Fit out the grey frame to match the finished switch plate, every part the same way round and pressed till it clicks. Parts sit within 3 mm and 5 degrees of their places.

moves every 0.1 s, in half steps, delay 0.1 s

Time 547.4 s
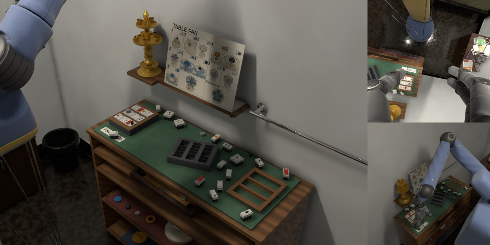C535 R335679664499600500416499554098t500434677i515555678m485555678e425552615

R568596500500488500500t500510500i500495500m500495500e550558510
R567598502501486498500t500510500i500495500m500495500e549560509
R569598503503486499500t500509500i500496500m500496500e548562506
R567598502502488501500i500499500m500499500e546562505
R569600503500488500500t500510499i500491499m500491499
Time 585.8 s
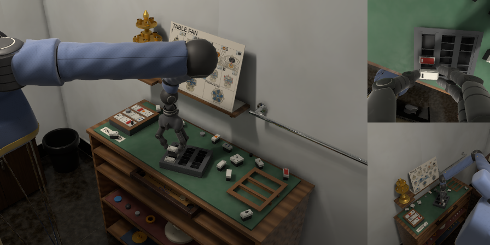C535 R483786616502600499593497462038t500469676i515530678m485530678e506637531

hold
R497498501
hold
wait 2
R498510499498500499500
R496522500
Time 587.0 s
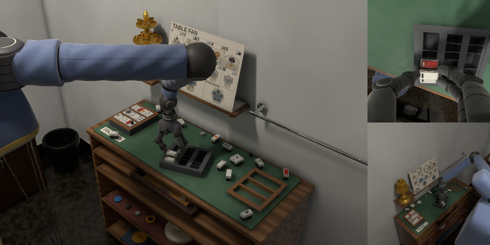C535 R483793617503600498593497463038t500469676i515530678m485530678e505642535

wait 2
Rt500513496i500490497m500490497
Rt500504499i500497499m500496499
Rt500499500i500501500m500501500
Rt500498500i500502500m500502500
Rt500497500i500503500m500503500
Rt500496500i500504500m500504500
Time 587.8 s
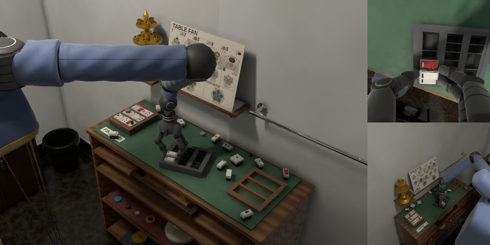C535 R483794617503600498593497463043t500467676i515533678m485533678e505642535

hold
Rm500503500
R496494500t500498500
R498476499498500499500i500501500
R504458498498500496500
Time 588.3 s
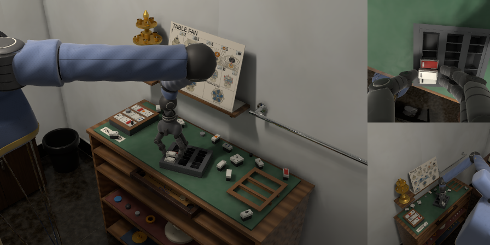C535 R483793616503600498593496463050t500463676i515536678m485536678e505642535

R525456490495500485500
R545468481492500479500
R536498484494502482500e497492520
R519526493496502491500
R506536499498500496500
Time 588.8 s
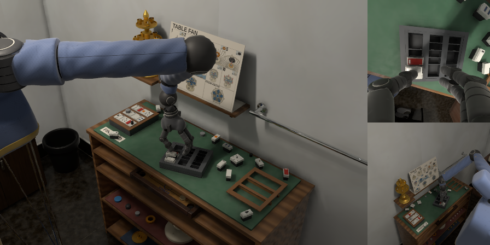C535 R491789613516599494591483462051t500463676i515536678m485536678e505637538

R499534502t500499501e498542499
R497534501e498552492
R499538497t500495502e498546496
R502532497t500493503e497532505
R505528496t500491504
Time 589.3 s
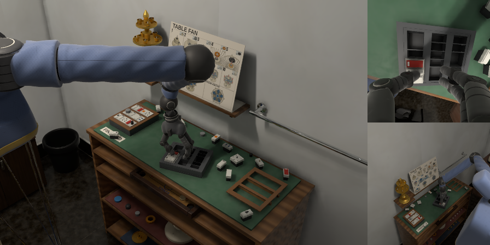C535 R491793614514599495592485463045t500469673i515536678m485536678e505643536

R505516496t500489505
R505502496t500487505
R502494497t500487505
R497488498t500489504
R493490500t500490503
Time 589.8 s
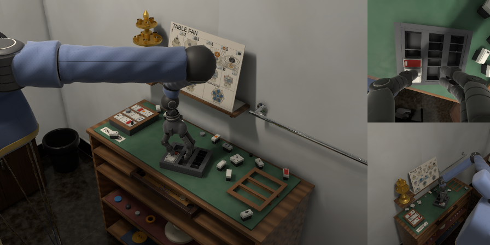C535 R492791613514599494591484463054t500460678i515536678m485537678e505643534

Rt500494501
R493496500t500497500
Rt500499499
R497496501t500497498i500505500m500505500
R497482508501502498500t500501498
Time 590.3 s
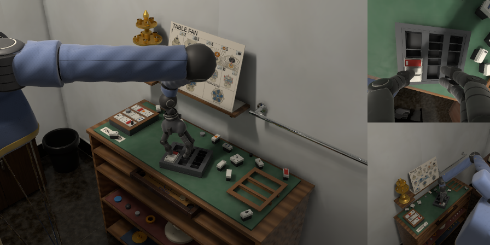C535 R491791613516598493591483463059t500455679i515536678m485537678e505642535

R495470520504510498500t500502498
R486472550512536496500t500503499
R478484578520564494500
R475492590528580494500t500501500
R476496589532586494500e492536528
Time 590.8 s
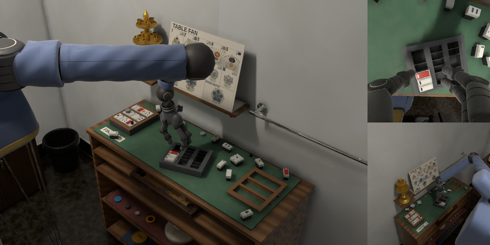C535 R488786626518598499572486432062t500456677i515541678m485541678e505643540

R478498578535588496500e492536521
R478496573536588499500e492538516
R481498566536586503500e493544507
R481498566537588504500e492548505
R482500564538586507500e492544505
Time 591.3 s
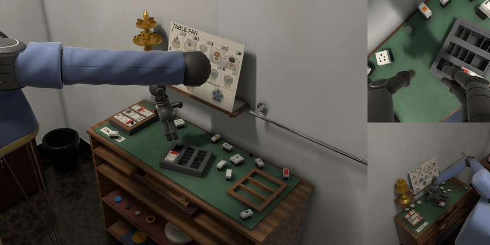C535 R484786647523596513497514401062t500457677i515541678m485541678e502653546

R479498565540586511500
R480498563541586514500
R483498562540584515500
R483498562542582516500
R480500563542580519500
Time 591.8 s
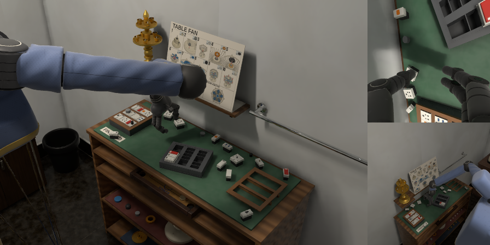C535 R479786667529591529421540454062t500457677i515541678m485541678e498669549

R479500565545582523500e483558501
R480498567545580526500
R479498572546578528500
R479498576546576528500
R480500577543570529500
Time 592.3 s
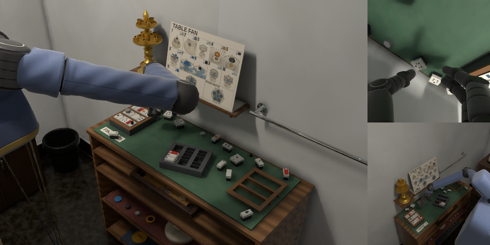C535 R475786685533585541407522529062t500457677i515541678m485541678e493683551

R480504577541562528500e467562515
R488514568536550525500
R495520558528538520500
R503520537517522511500
R502516523
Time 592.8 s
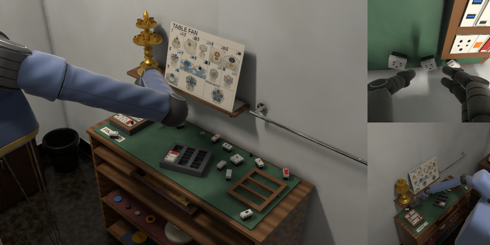C535 R473790704536579549433485572062t500457677i515541678m485541678e483700557

R502508508503500499500
R498500503
R497498501
hold
hold
R502508504t500501500i500499500m500499500
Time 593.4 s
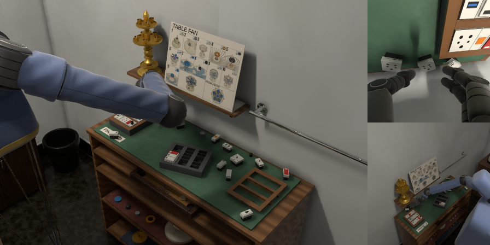C535 R473791706536579550433484572062t500457677i515541678m485541678e483701557

R511520509t500506499i500496499m500496499
R514530516500502500500t500503500i500497500m500497500
R515532518t500504500i500497500m500497500
R509526515t500510498i500492499m500492499
R506512509t500502500i500499500m500498500
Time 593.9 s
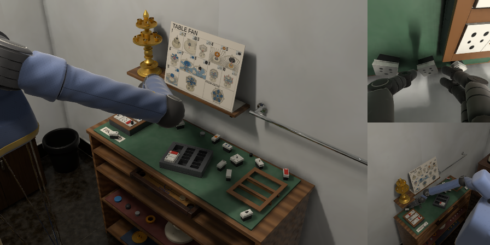C535 R477799709536579550433484573054t500462676i515538678m485538678e480703561

R501502506t500508498i500494499m500493499
R499498502t500496501i500502501m500502501
Rt500496501
hold
Rt500504500i500496500m500496500
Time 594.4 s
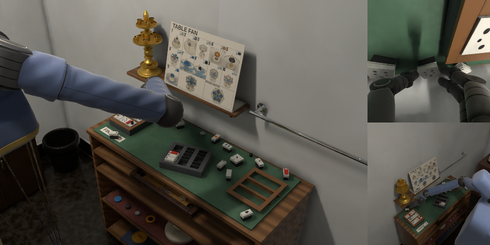C535 R478800710536579550433484573048t500465676i515535678m485535678e480703561

Rt500505500
Ri500495500m500495500
Rt500504500i500495500m500495500
Rt500501500i500499500m500499500
Rt500505499i500496499m500497499
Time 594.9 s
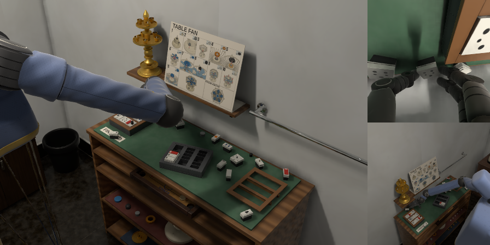C535 R478800710536579550433484573041t500467676i515532678m485530678e480703561

Rt500510497i500492498m500494498
Rt500513496i500490497m500492497
Ri500489497
Rt500511497i500486497m500495499
hold
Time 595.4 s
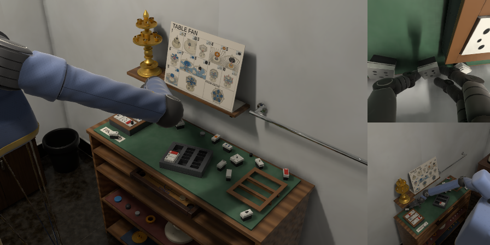C535 R478800710536579550433484573033t500472675i515533678m485522675e480703561

Ri500485496
R497494498t500510498i500483496m500498500e503494502
R491484492e507492493
R485470482500498500500e511490483
R479450461494488501500t500511497m500498500e523478470
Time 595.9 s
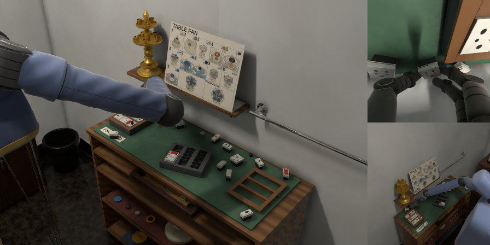C535 R477798709536579550433484573031t500472676i515533678m485519675e482702559

R479434440487474502500e537462455
R489438415480454502500e549442436
R505450397476436504500e556426422
R523470390476422509500t500509498i500486497m500501501
R533488389479414511500t500508498m500502501
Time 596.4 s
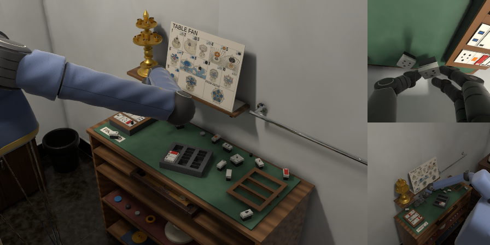C535 R474785691519585549413491549030t500472676i515533679m485517675e492690545

R538494392488410512500t500507498i500487497
R538498392497408512500t500505499i500488498m500503501
R539496395505414515500t500504499i500489498m500504501e517458442
R538496392511418516500t500503499i500490498m500504501e515458457
R536496400517428515500t500502499i500491498m500504501
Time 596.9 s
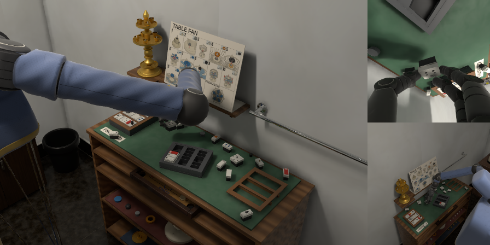C535 R483784662474588540406485471032t500472677i515533679m485520676e500675524

R533498405518442513500
R525500421514460511500t500506499i500489497m500500499
R517502438509474508500t500510497i500487496m500496499
R505508458504486505500t500514496i500485496m500494498
R499508478
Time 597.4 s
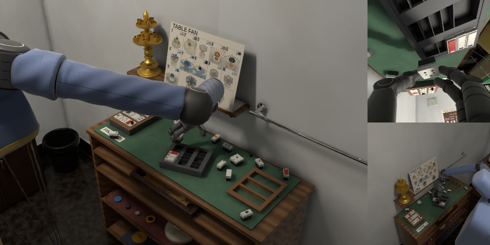C535 R491785638448579532432484429034t500470677i515531679m485523676e502669515

R496506491
Rt500510497i500486496m500500501
R496500500t500507498i500488497m500502501
Rt500505499i500489497m500503501
Rt500504499i500490497m500504501
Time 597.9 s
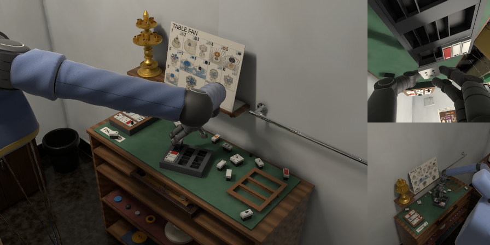C535 R491787635447578532433484427032t500472676i515532679m485519676e502670514

R497496501t500503499i500491498m500504501
hold
Rt500506498i500489497m500501500
Rt500510497i500487496m500497499
Rt500513496i500485496m500495498
R497498501t500514496i500484496m500494498
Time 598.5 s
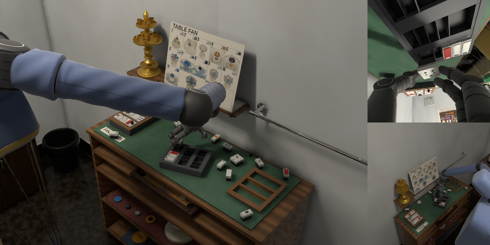C535 R491787635447578532433484427033t500471676i515532678m485522677e502670514

R500506500498498499500
R502516501498494499500t500511497i500485496m500499500
R502522501t500509498i500486497m500501501
R500522500t500506499i500488497m500503502
R498516499t500505499i500489497m500504501
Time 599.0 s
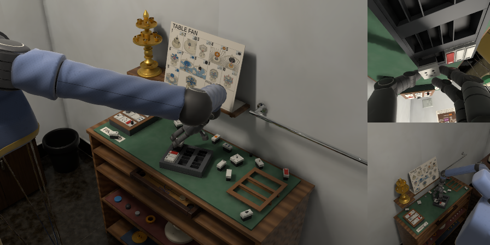C535 R492792635446579530435483426031t500472677i515532679m485519676e502672518

R498508499t500503499i500490497m500505501
R496502500t500503499i500492498
Rt500503499m500504501
Rt500506498i500490497m500501500
Rt500510497i500488497m500497499
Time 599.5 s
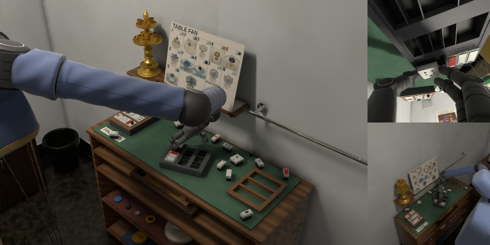C535 R491794635446579530435483426035t500470677i515532679m485524677e501672518

Rm500495499
Rt500503499i500496499m500499500
Rt500498500i500501500m500503501
Rt500497500i500502500m500506501
Rt500496500i500503500m500506500
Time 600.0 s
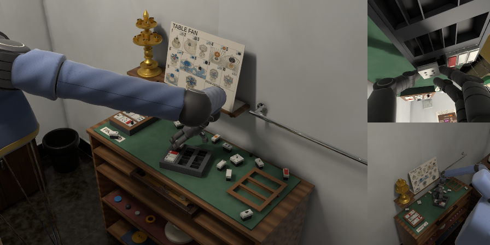C535 R491794635446579530435484426036t500469677i515533679m485523677e501672518

Rt500495500i500504500m500506500
R498498499t500495500i500504499m500509500
Ri500501500m500508501
Rm500506501
Ri500499500
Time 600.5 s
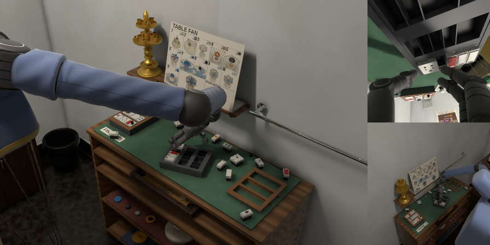C535 R492794635446579530435484426050t500463677i515537678m485534678e501672518

hold
Rm500501500
R497494501
R496478500498498496500
R495462497495492490500
R487460487483478466500
R478470475471462444500
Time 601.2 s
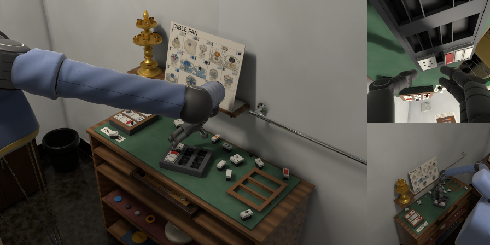C535 R491788634454586521439487422050t500463677i515536678m485536678e503666520

R475482468461452438500e507432610
R476494466456450442500e496448636
R485512479467466458500e489476609
R495530490482482480500
R500536493
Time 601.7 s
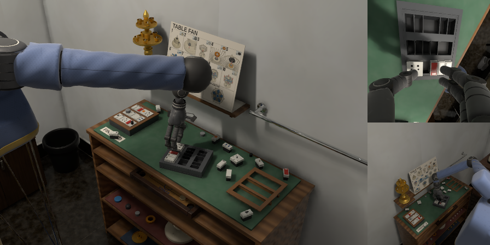C535 R487789627492599487461484409051t500463677i515536678m485536678e503655540

R498532496497498498500
R495528497
R494534494
R493534493t500495502
R492530490t500493504
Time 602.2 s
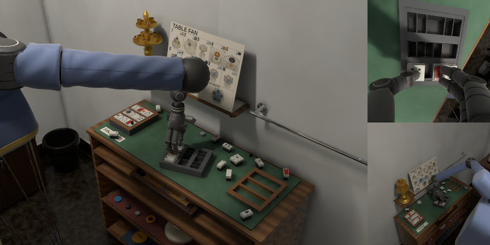C535 R488793628495599487462487408045t500469673i515536678m485536678e502658544

R493518489t500491505
R493506489t500489505
R492496490t500489505
R493490493t500490504
R495492497t500491502
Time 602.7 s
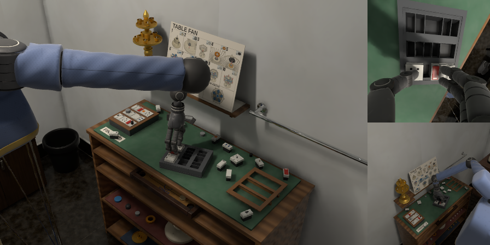C535 R488792627494599486463485408050t500464677i515536678m485536678e502657543

hold
R496496500t500496500
hold
Rt500497499i500504500m500504500
R492486502t500497498i500506500m500506500e501480510
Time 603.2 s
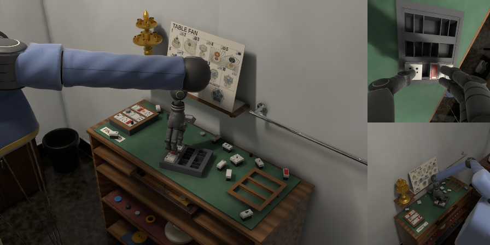C535 R488791626494599484463483409056t500457679i515536678m485536678e502657544

R481472507500496500500m500506500e502462520
R451468526504480500500t500501499e498468529
R417480543508462503500e492490540
R396492551511444505500e488496549
R388496555514430504500
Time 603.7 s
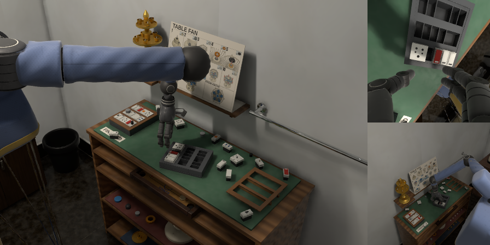C535 R475787633495599487483487402064t500456677i515542678m485542678e502650550

R387496557515420502500
R387498557515414502500e481516554
R387498557514412500500
R388498555514412497500
R387496557515412495500
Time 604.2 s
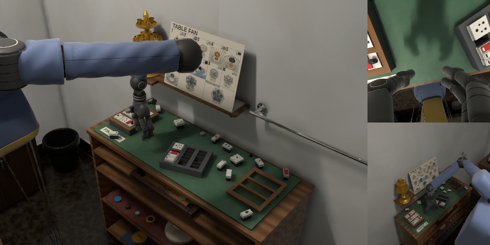C535 R441787651501600500565500424063t500456677i515542678m485542678e494651572

R388498555513418494500
R394498554510428492500
R404500549507442493500e455496580
R419504539506458494500
R436510531505470496500
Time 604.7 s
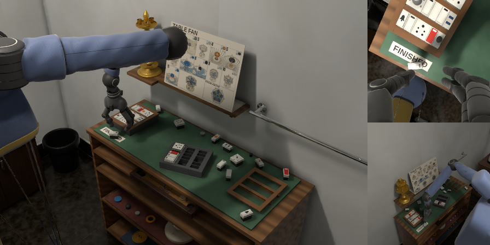C535 R416787664505599510597498474063t500456677i515542678m485542678e485650591

R461518518503484499500
R481518507502494501500
R492512502
R497504501
hold
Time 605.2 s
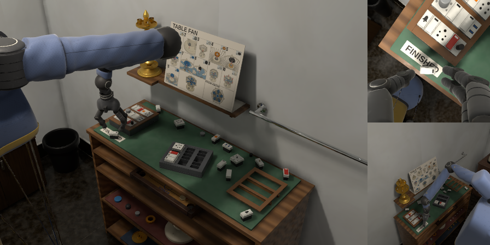C535 R409791668504599512599498485063t500456677i515542678m485542678e479653598

hold
hold
R496510500t500505500i500495500m500495500
R494522501
R496530502t500501500i500499500m500499500
R497532501t500505499i500496499m500497499
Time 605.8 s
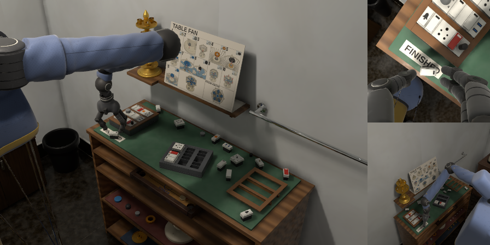C535 R409795668504599512599498484056t500460677i515538678m485538678e478656599

R497526501501500498500t500501500i500499500m500499500
R497516501t500506499i500495499m500495499
R497506498t500500501i500500501m500500501
Rt500499500i500501500
R498498499
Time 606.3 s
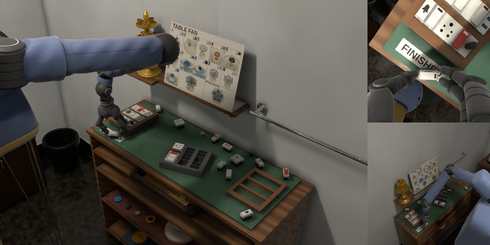C535 R409800668505599512599497484051t500463677i515536678m485536678e477660599

Rt500499500i500501500
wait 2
Rt500508500i500492500m500491500
Rt500502500i500499500m500498500
Rt500508498i500494499m500493498
Rt500505500i500495500m500494500
Ri500495500m500495500
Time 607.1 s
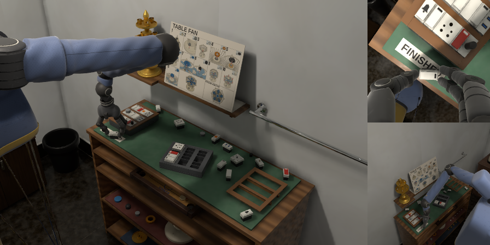C535 R409800668505599512599497484045t500466676i515533678m485533678e477660599

Rt500500501i500500501m500499500
Rt500507498i500496499m500495498
Rt500514495i500491497m500490497
Rt500518494i500488496m500487496
Rt500516495
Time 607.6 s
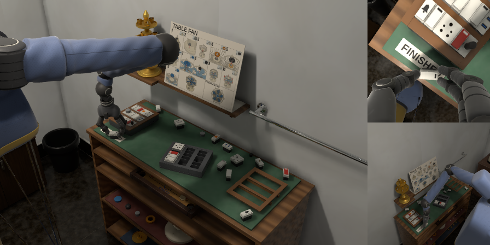C535 R409800668505599512599497484039t500469676i515530678m485531678e477660599

Rt500517495i500487497m500485496
hold
R497488501
R498470499
R510448492499508502500
